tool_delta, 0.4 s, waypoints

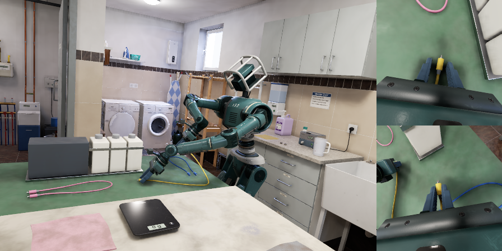R -25 408 1501, -63 77 -11, -17 0 99, 12. L -179 529 1266, -64 76 -12, -20 -1 98, 34. Base. Camera 1405, 2 18 98, 99 -10 0

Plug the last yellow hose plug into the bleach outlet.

R500500500500500500488 L499500501499500499468 B500500500
